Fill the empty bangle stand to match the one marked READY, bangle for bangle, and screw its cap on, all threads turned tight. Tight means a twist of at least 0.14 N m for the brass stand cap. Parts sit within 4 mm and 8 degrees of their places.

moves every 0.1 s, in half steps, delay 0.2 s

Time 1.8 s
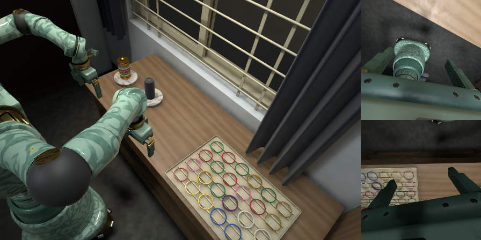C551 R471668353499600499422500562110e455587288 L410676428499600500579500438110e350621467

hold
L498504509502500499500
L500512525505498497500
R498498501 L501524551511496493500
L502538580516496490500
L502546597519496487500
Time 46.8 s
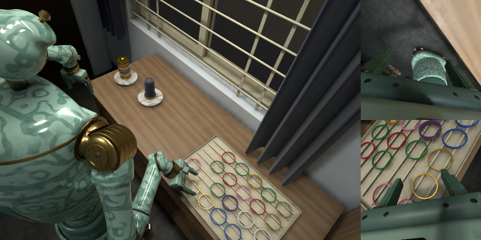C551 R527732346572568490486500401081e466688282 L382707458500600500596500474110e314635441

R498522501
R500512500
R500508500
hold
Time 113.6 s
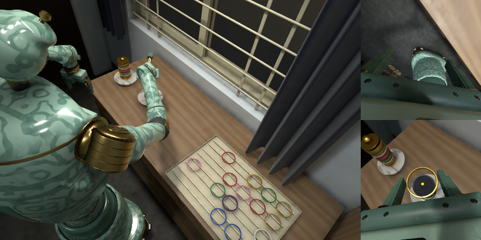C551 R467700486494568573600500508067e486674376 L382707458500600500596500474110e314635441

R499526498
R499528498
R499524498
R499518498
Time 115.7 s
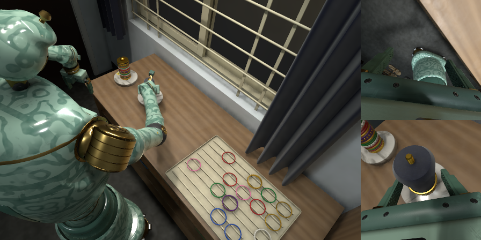C551 R467724482494568573600500508081e484679371 L382707458500600500596500474110e314635441

R543482410500512500500e534534417
R555498411500522500500e523532415
R562506412500530500500e509530415
R564508411500534500500
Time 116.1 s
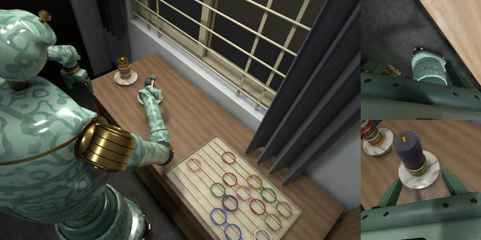C551 R471717466496568573600500505084e492687354 L382707458500600500596500474110e314635441

R565510409500536500500
R565510409498536501500
R566510411498534499500
R566510411499534498500e488508423
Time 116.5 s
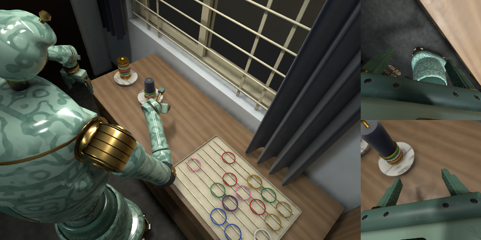C551 R486718444515568572598501479084e493692335 L382707458500600500596500474110e314635441

R567510408500536500500e484506422
R566510406500536500500e485500425
R565510409499536498500
R565510409499536498500
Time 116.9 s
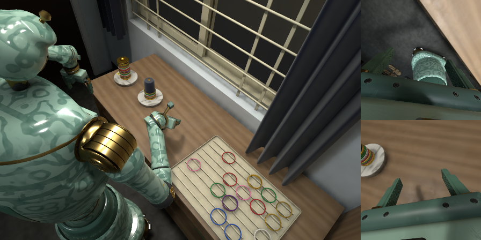C551 R500720424532568565589501455084e492694318 L382707458500600500596500474110e314635441

R566510406500536500500
R566510406500536500500
R566512406498536499500e479490443
R566510406498536499500e476490448
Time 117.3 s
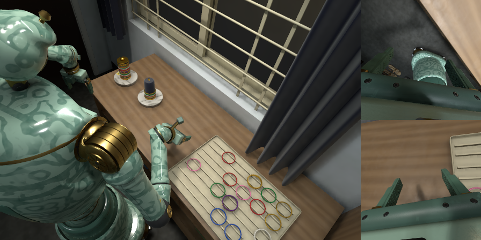C551 R513722407547568556577501436084e490692302 L382707458500600500596500474110e314635441

R564510407500536500500
R564510407500536500500
R564510407499536498500
R564510405499536498500
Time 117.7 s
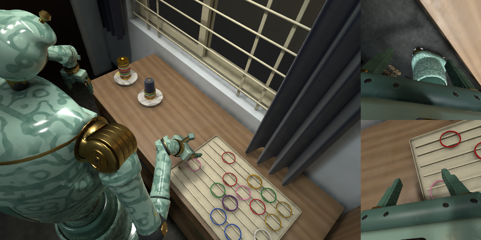C551 R528724384561568540555501416084e486689290 L382707458500600500596500474110e314635441

R564510405498536501500
R564510405498536501500
R564510405500536500500e481494482
R562510405500536500500
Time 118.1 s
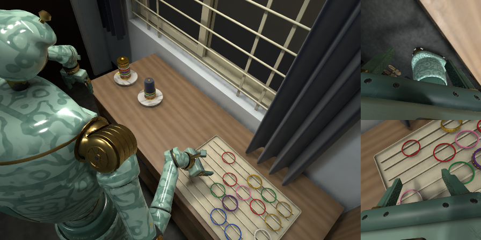C551 R542726364569568523531500405084e483685282 L382707458500600500596500474110e314635441

R562512405498536501500
R561510408498534501500
R556508415500532500500
R543506435499526498500
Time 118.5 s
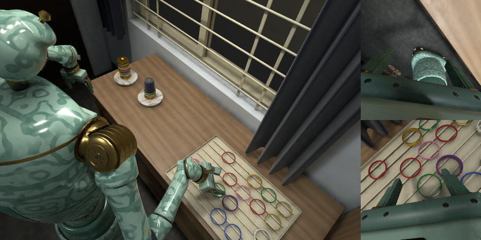C551 R556728344573568504505500400084e481684279 L382707458500600500596500474110e314635441

R526504458499516498500
R511502479500508500500
hold
hold
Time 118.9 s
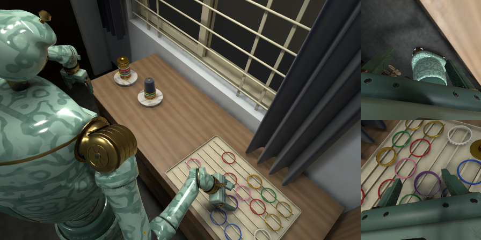C551 R566729329573568491487500401084e481683278 L382707458500600500596500474110e314635441

R500500500
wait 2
R500508500
R499518498
R499530496
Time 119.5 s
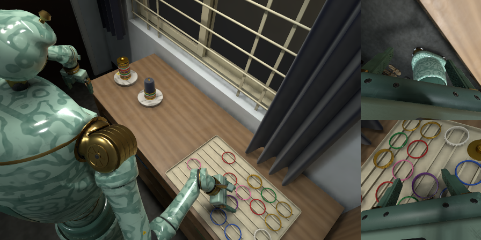C551 R566730328572568490486500401084e481683278 L382707458500600500596500474110e314635441

R498540499
R498534499
R500522500
R500512500
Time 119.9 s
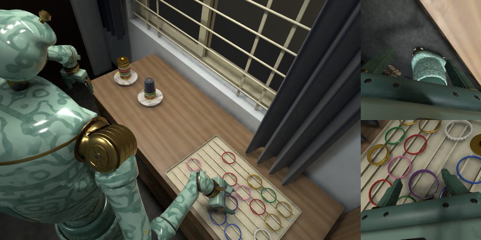C551 R566736328572568490486500401084e481684279 L382707458500600500596500474110e314635441

R499506498
hold
R500502500
R500500500500500500484
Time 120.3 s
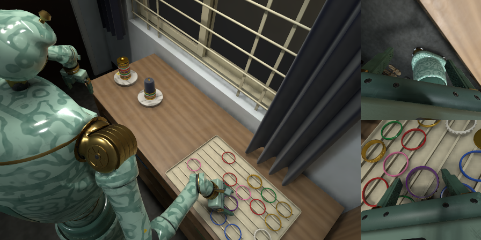C551 R566739328573568490486500401084e481684280 L382707458500600500596500474110e314635441

hold
hold
R500500500500500500496
hold
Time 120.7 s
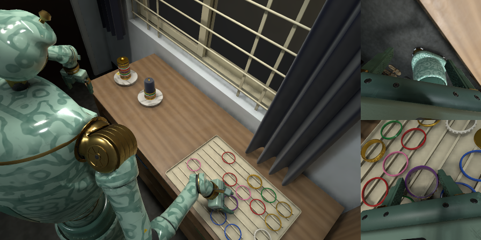C551 R566740328572568490486500401070e481684280 L382707458500600500596500474110e314635441

hold
R500496500
R500480500500496500500
R497462505500490500500
R490444525500482500500
R482432550500474500500
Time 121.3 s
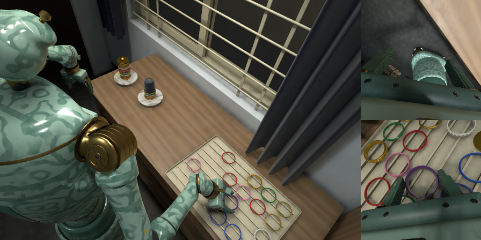C551 R566737328573568491488500401070e482684279 L382707458500600500596500474110e314635441

R470438576500472500500e515496500
R465452594500470500500e515508519
R463458603500470500500
R463458603500470500500
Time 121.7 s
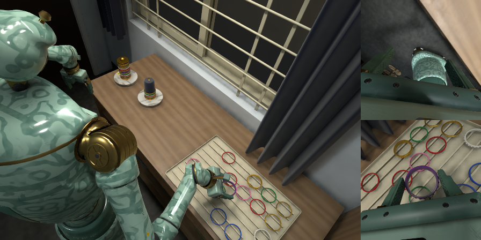C551 R562725339573568503504500400070e484680276 L382707458500600500596500474110e314635441

R458462602500470500500
R456464602502470499500
R454464601502470501500
R450468600501468502500
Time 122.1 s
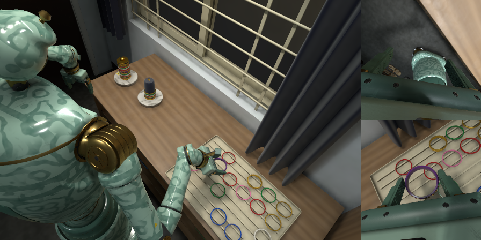C551 R552715364570568521529499404070e490683283 L382707458500600500596500474110e314635441

R445472599500468500500e519518557
R441476598502470499500
R437478597502470501500
R436480595501468502500
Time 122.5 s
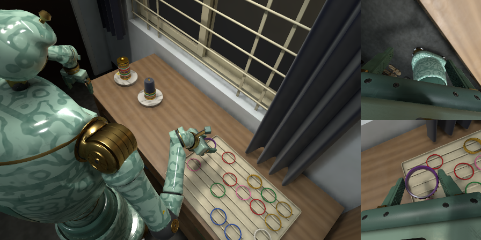C551 R543709383564568535548499412070e495687294 L382707458500600500596500474110e314635441

R434486594500468500500e505514567
R429490593502470499500e497514567
R427490591502470501500e497510569
R426490590501470502500e498506571
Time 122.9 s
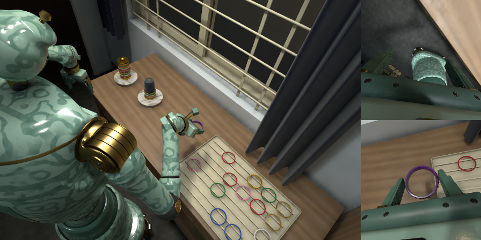C551 R529705404555568549567499426070e497690309 L382707458500600500596500474110e314635441

R426490590501468502500e496502571
R427490591501468502500
R425490592501470502500
R424490590502470501500
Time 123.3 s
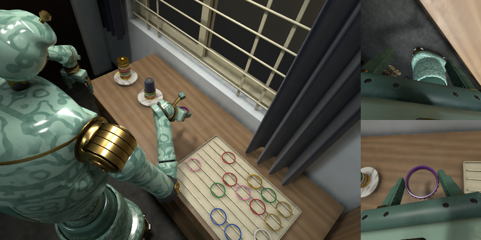C551 R511703427540568561584499446070e496692325 L382707458500600500596500474110e314635441

R426490590502470501500
R428492589501470502500e486484574
R426492590500468500500e485482576
R426492590500468500500e487476576
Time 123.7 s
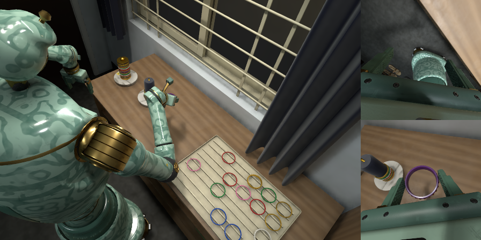C551 R495701447525568569594500466070e495690342 L382707458500600500596500474110e314635441

R429494591501470502500e485468576
R431496592502470501500e482462575
R434500589502470501500e480458573
R439502584501472502500e477456570
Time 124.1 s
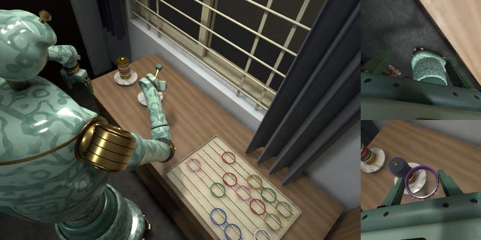C551 R481700465511569572599499485070e492684359 L382707458500600500596500474110e314635441

R453502566501480502500
R469502541501486502500
R486500518
R497498505
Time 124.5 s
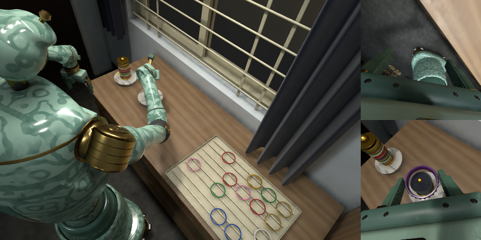C551 R468700484496569573600500506070e487675374 L382707458500600500596500474110e314635441

hold
hold
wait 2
R499512498
R499524498
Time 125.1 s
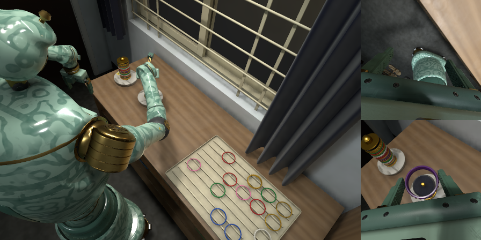C551 R467700486494568573600500508070e486673376 L382707458500600500596500474110e314635441

R499528498
R499526498
R500522500
R500518500
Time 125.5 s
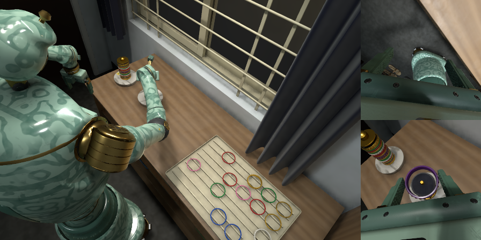C551 R467704486494569573600500508070e486674375 L382707458500600500596500474110e314635441

R499524498
R499534498
R500550500
R500562500
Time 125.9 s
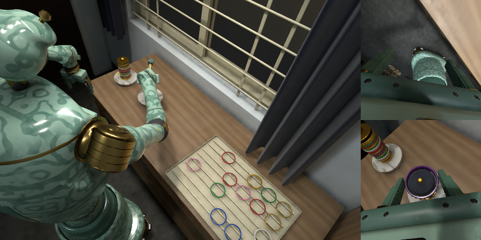C551 R467709486494568573600500508070e485675375 L382707458500600500596500474110e314635441

R499552498
R499534498502500499514
R499516498
hold
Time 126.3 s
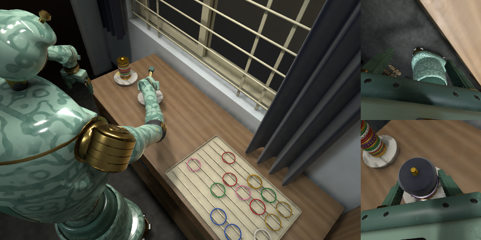C551 R467721486494569573600500508070e483676375 L382707458500600500596500474110e314635441

hold
R501498496
R502490485
R504478468
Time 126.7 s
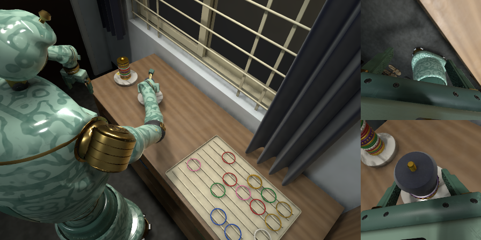C551 R467724485494568573600500508084e483676375 L382707458500600500596500474110e314635441

R508464442e530534447
R517454423e538538430
R540462417500506500500e542532425
R564478419500514500500e542524425
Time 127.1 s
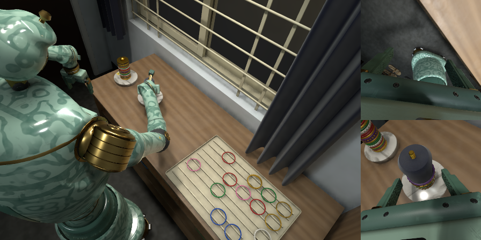C551 R468720478494568573600500508084e487681367 L382707458500600500596500474110e314635441

R581492423498522501500e539518426
R588498427498526501500e533514427
R591500429500528500500e529510428
R592500426500528500500e525506429
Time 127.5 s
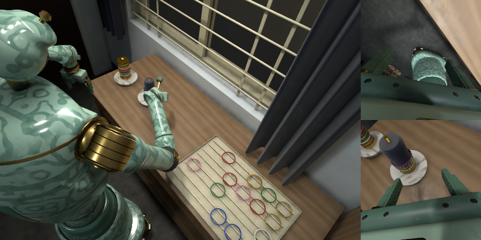C551 R482714458503568573600500496084e496687351 L382707458500600500596500474110e314635441

R592498426500528500500e524502432
R591500429500528500500e522498434
R593500428500530500500e521496437
R592500426499530498500e521492437
